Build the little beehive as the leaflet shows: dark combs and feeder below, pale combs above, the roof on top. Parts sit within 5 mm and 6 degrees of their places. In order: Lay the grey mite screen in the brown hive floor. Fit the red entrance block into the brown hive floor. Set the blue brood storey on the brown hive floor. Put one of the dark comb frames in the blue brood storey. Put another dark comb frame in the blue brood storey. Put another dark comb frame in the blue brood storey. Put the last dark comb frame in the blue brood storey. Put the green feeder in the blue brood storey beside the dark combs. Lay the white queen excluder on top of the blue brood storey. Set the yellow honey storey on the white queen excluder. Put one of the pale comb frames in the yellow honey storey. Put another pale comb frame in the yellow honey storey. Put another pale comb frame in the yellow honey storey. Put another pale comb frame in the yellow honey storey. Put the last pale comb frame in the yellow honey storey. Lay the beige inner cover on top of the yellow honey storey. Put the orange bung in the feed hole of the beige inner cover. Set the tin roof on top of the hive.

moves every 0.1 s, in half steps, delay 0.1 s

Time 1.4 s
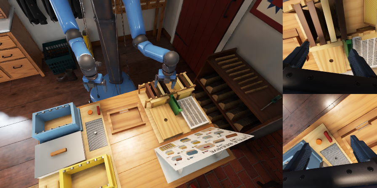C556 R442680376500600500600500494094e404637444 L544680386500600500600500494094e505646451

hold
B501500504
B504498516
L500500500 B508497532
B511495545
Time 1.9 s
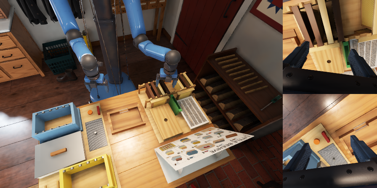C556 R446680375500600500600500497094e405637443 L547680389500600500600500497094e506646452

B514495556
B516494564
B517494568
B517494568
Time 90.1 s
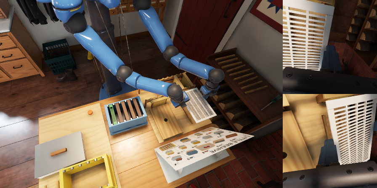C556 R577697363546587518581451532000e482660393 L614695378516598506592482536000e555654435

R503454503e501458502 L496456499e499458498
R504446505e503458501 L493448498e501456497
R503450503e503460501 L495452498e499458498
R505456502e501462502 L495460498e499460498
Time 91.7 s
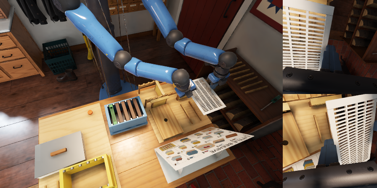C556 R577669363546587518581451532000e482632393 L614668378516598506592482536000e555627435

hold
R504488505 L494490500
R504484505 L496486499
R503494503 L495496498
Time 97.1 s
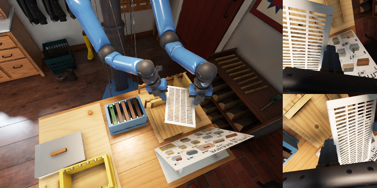C556 R537660351549587490585450484000e457639410 L577659344517598497597482482000e543620419

R440530528500534500500 L416534483501534502500
R440530528499532498500 L414532484501534504500
R440530528499532498500 L412532485501534504500
R441530525500534500500 L410532485501534502500
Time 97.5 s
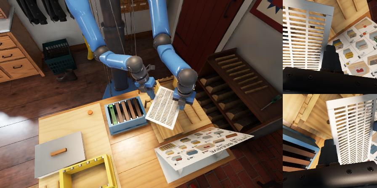C556 R523667358544587479579451463000e446648422 L560666340516599493589483458000e534625421

R443530525500534500500 L408532486501534502500
R444530522497532499500 L409532488501534502500
R445530519497532499500 L409532488501534502500
R445530519500534500500 L407534489501532504500
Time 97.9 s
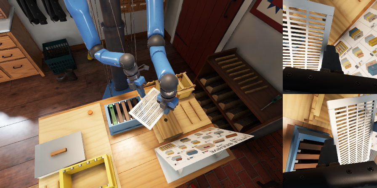C556 R510674363537587468567451444000e435653434 L541673337514599489575483436000e526627422

R445530518500534500500 L405532489501532504500
R446530515498532501500 L405530489501534502500
R448532514498532501500 L403532490501534502500
R450530514499532498500 L404530492501532502500
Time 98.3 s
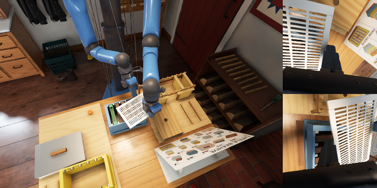C556 R498682367527588460551452429000e426655443 L521681334510599487557484419000e518627421

R449528512499532498500 L406530493501530502500
R456524507498528501500 L420526496501526502500
R466518506498520501500 L435520497501522502500
R482510502500512500500 L461510499501514502500
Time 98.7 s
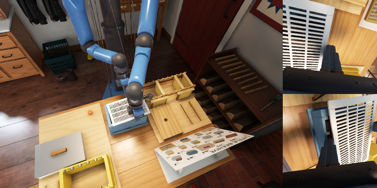C556 R487688370518588455534452419000e419655449 L502687332506599485538484409000e510624420

R494504500 L485504501
L496500501
hold
hold
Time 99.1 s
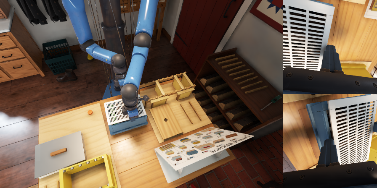C556 R484690371515588454529452417000e418655450 L497689332505599485532484407000e508623419

R499504498497498499500 L501504502498498501500
R499512496496496499500 L503510501498496501500
R499516498 L503516503
R499518498 L501518504
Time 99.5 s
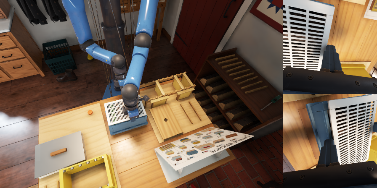C556 R484691370516587453530451418000e417655451 L497690332505599484533483407000e508623419

L499514503
R502502499
hold
hold
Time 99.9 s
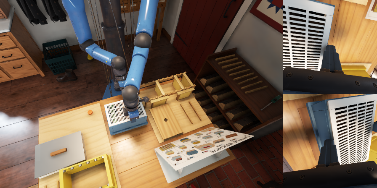C556 R484694370516587453531451419000e417655451 L498693332505599484533483407000e508623419

R496496508 L502498493
R495492515 L504494486
R496474512 L504476488
R497452503 L503458497500498500500
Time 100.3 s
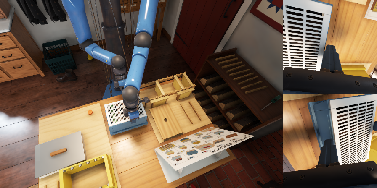C556 R484693372516587453531450419000e415655452 L498692330505599484534484407000e508620417

R488452491501496502500 L509452501499496503500
R477462478500490506540 L521456505497492503500
R454476455500482513540 L543466512494484508500
R435488436502476516540 L562474518494476513500
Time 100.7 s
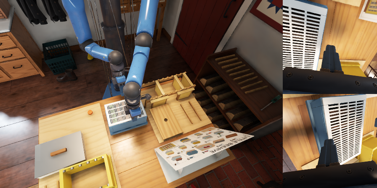C556 R481684370516587454535451420000e417655451 L500683330504598483537483409000e510623419

R425496427502472518540 L576484522492472513500
R422500424500470519500 L579488521490470514500
R420500424500470519500 L579490521490468514500
R420502424501472521500 L578490521492468513500
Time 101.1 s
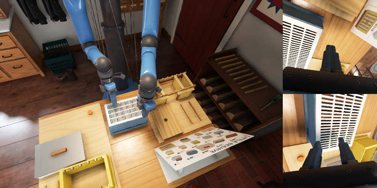C556 R465682355514590458557458429045e421655446 L516678334498597477557482419000e519632427

R420502424501472521500 L578490523492470513500
R420502424501470521500 L580490522490470514500
R420500424500470519500 L579490521490470514500
R421500422500470519500 L579490521490470514500
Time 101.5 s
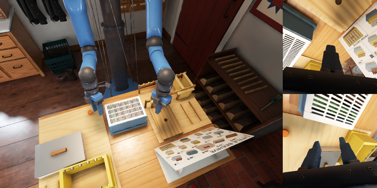C556 R447683338510592462577469444045e424654434 L534676339494595469576484437000e527638435

R419500422501472521500 L579490521490470514500
R420502424501472521500 L579488521492470513500
R422502424500470519500 L578488523492470513500
R422500424500470519500 L578490523490470514500
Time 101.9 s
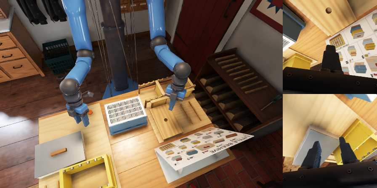C556 R429683321505593465591481463045e422650418 L552674344492592461590490457000e534641441

R423504426500472519500 L578494521490470514500
R426510429500474519500 L574500518492472513500
R445518445499480515500 L557510516495478510500
R466524465499486509500 L538518510496486506500
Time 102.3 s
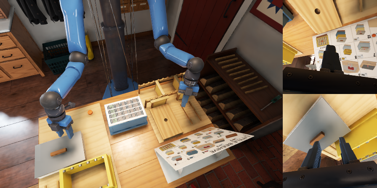C556 R412684304500594466599495484045e417643403 L569672348492588453598498479000e540642446

R484516484 L518514504
R494504496499498503500
hold
L499498503
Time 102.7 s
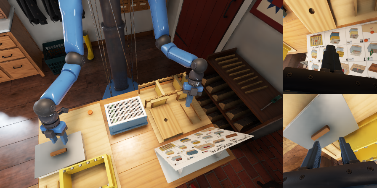C556 R407688300498594466600499491045e416641399 L574675349492586450599500485000e542643447

hold
hold
L500500500
hold
L499500498
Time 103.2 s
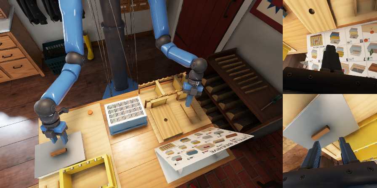C556 R407688300498594466600499491045e416641399 L574675349492587450599500485000e542643447

R497498499
hold
R500500500
hold
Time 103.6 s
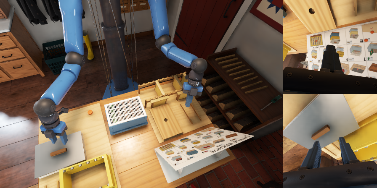C556 R406688299498594466600499491045e416641399 L574675349492587450599500485000e542643447

B499499503
B497495513
B495489527
B492484541
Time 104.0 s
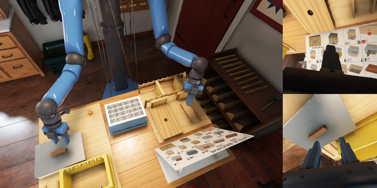C556 R410688298498594466600499494045e416641398 L576675353494587450599500488000e541643449

B489480552
B488476561
B488473567
B487473571
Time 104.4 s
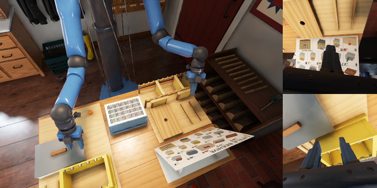C556 R432688293504594466599499511045e421641393 L586675374502586450600500505000e537643462

B487473570
L500500500 B487474567
B488477561
B490481552
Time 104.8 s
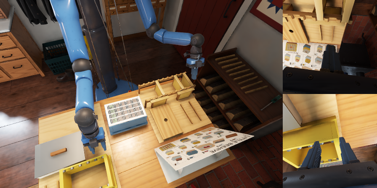C556 R461688291512594468595499532045e428641386 L594675403513586451597500526000e527643478

B493485540
B495490526
B497495512
hold
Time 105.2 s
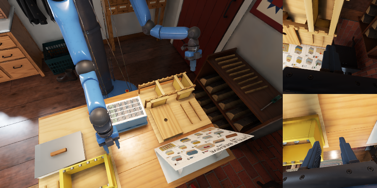C556 R475688292515594469591499542045e433641383 L595675418518586453593500536000e520643487

hold
hold
hold
hold
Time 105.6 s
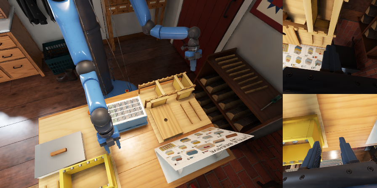C556 R475688292515594469591499542045e434641383 L595675418518586453593500536000e519643488

hold
R500502500 L500502500
R500514500e500514500 L500514500e500514500
R500530500e500532500 L500532500e500532500
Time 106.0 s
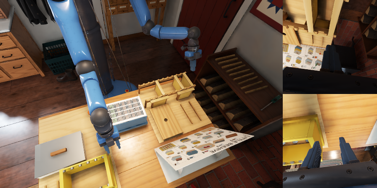C556 R475688292515594469591499542045e433641383 L595676418518586453593500536000e519643488

R500542500e500542500 L500544500e500542500
R500546500e500542500 L500546500e498542501
R500544500e500540500 L500542500e498540501
R500532500e500540500 L500530500e502538499
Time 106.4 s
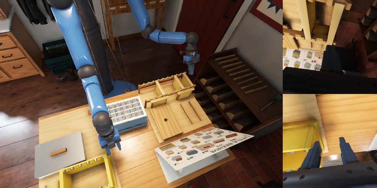C556 R475698292515594469591499542045e433649383 L595686418518587453593500536000e519651488

R500514500e500526500 L500514500e502526499
hold
hold
hold
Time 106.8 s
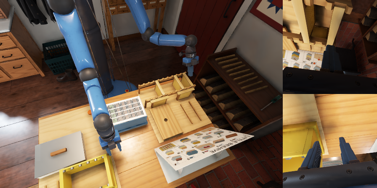C556 R475701292515594469591499542045e433655383 L595688418518586453593500536000e519657487

hold
R498478501
R499452498
R499426490497500499500
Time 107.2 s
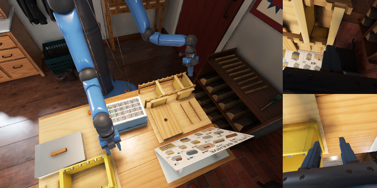C556 R475698292515594469591499542045e433654383 L595689418518587453593500536000e519656487

R496416476496502499500
R491438450492504496500
R487472428488506496500
R484506412485508495500
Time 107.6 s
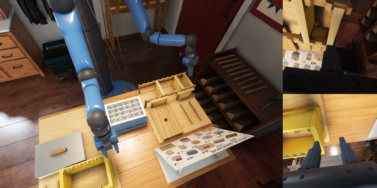C556 R473683284516592464592499540045e434651378 L595689418518586453593500536000e519656487

R483528410483508493500
R485538435487506494500
R493536462492504496500 L499500503
R497520484
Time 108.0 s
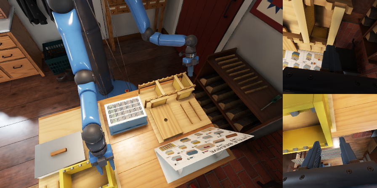C556 R470690268518587455594499535045e434645370 L595689418518587453593500536000e519656487

hold
R501500502498500501500
hold
R500504500
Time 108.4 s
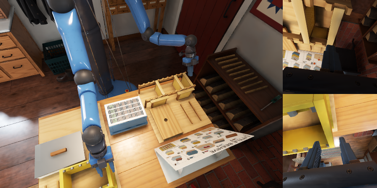C556 R470691267517587453594500535045e434645369 L595689418518586453593500536000e519657488

R500516500
R500532500
R500542500498500501500
R500546500
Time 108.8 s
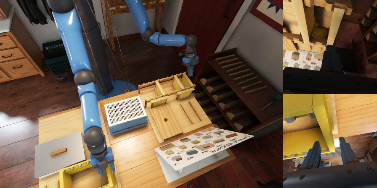C556 R470695267517587453594500535045e434645369 L595689418518587453593500536000e519657488

R500548500
R500546500
R500542500
R501536502
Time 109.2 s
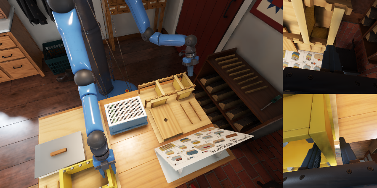C556 R470707266517586453594501535045e434644369 L595689418518587453593500536000e519657488

R499520503
hold
hold
R500500500500500500460
R500500500500500500460
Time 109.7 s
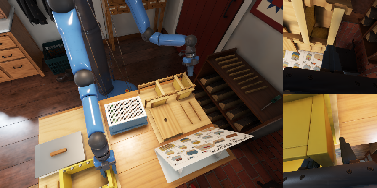C556 R470711267517586453594501535045e434643368 L595689418518586453593500536000e519657488

R500498500500500500460
hold
R500500500500500500462
hold
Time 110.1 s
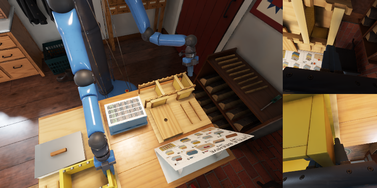C556 R470711266517586453594501535021e434643368 L595689418518587453593500536000e519657488

hold
hold
R500496500
R500478500
R500452500
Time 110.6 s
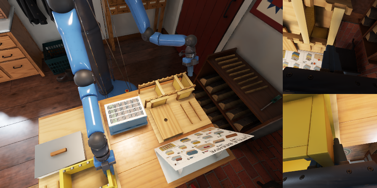C556 R470710267517586453594500535020e434643368 L595689418518587453593500536000e519657488

R497424499
R498408501
R500416500
R500438500
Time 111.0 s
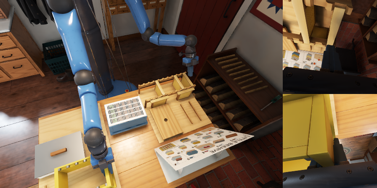C556 R470695267518587453594499534020e433645370 L595689418518587453593500536000e519657488

R500466500
hold
hold
hold
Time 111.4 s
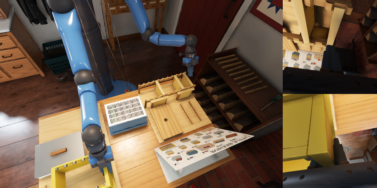C556 R471690267518587453594499535020e434645370 L595689418518587453593500536000e519657488

R498494501498500505500
hold
R499482504
R500458506
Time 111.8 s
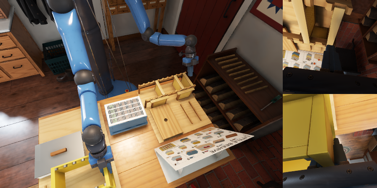C556 R470689266518587453594500535020e434645369 L595689418518587453593500536000e519657488

R507438521
R520426546
R532436572
R540460590
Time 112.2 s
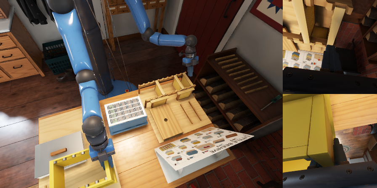C556 R474676273517586453594500534020e435646372 L595689418518587453593500536000e519657488

R543482597
R544490599
R544494601
R544494601
